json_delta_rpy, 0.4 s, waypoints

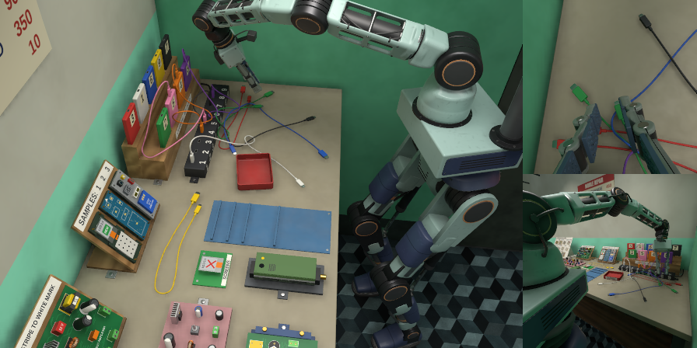R 455 -386 96, -47 -2 -88, -1 100 -2, 27. Base. Camera 676 949 1044, -13 -69 -71, -98 18 0

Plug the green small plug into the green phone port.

{"arm": {"position": {"x": 0.5, "y": 6.4, "z": -46.7}, "rotation": {"roll": 1.1, "pitch": 4.5, "yaw": 0.2}}, "base": {"forward": 0.0, "left": 0.1, "turn_left": 0.0}}
